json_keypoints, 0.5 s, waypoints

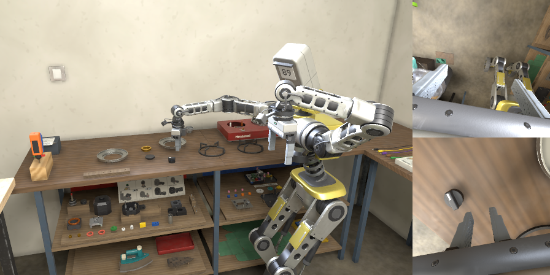R 517 -454 66, 0 0 -100, -40 -92 0, 28. L 321 346 344, 0 0 -100, 0 -100 0, 110. Base. Camera 822 1283 789, -24 -90 -35, -97 26 1
{"right": {"points": [516.2, -453.4, 185.9, 526.4, -431.8, 65.8, 507.0, -476.0, 65.9]}, "left": {"points": [320.8, 345.8, 464.3, 320.9, 280.9, 344.2, 320.8, 410.9, 344.3]}, "base": [0.0, 0.0, 0.000]}

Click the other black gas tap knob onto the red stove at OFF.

{"right": {"points": [561.0, -417.0, 174.3, 568.5, -393.6, 54.4, 553.3, -439.5, 54.2]}, "left": {"points": [320.8, 346.0, 464.1, 321.0, 281.0, 344.1, 320.8, 411.0, 344.1]}, "base": [-0.1, 0.0, 0.000]}
